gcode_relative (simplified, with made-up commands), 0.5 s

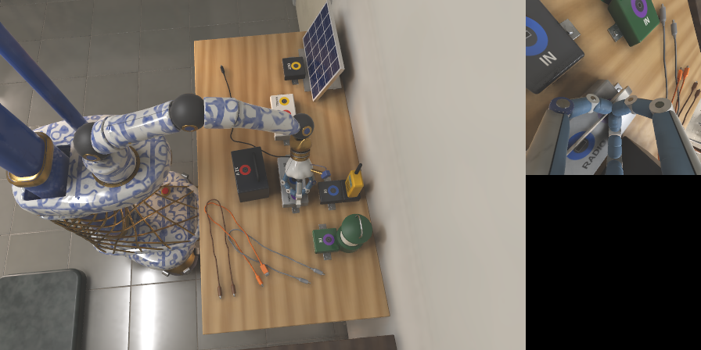R 647 -163 841, -6 -57 -82, -92 -29 27, 2, tips 0 -10 132, 5 3 131, -8 7 131. Base. Camera 519 -564 2034, 2 38 -93, 100 -10 -2

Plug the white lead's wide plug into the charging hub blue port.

G91 G1 X-0.2 Y0.7 Z14.9 A0.0 B-0.2 C-0.3 S0.0
M100 (thumb) 0.0 1.3 -0.5
M100 (index) -2.9 -1.6 -2.4
M100 (middle) 1.3 0.0 -0.6
